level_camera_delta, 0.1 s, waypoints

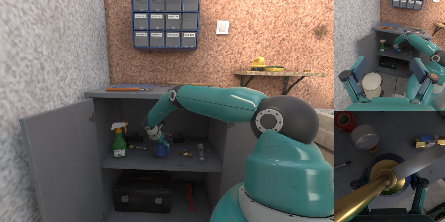R -21 462 891, 28 82 50, 87 1 -49, 76. L -64 -37 42, -16 11 98, 98 -6 16, 96. Camera 1018, 0 26 97, 100 -2 0

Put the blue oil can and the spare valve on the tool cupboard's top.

R500499500500499499489 L500500500
